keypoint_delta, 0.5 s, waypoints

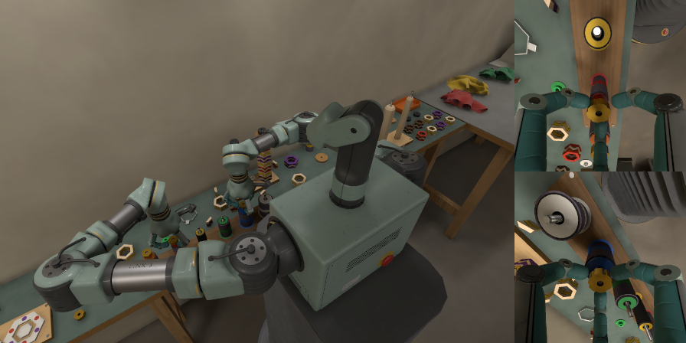R -104 811 664, 0 100 0, -56 0 -83, 33, tips 0 -26 131, 21 12 132, -21 12 132. L -328 811 528, 1 100 0, 87 -1 -50, 33, tips 0 25 132, 20 -12 132, -22 -12 132. Base. Camera 924, -5 69 72, 100 7 0

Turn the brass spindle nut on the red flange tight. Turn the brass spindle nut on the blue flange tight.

R501500500429500499566500500t500499501i503502500m497502500 L499500499497501568503501435t500503500i503499500m498499500 B500500500
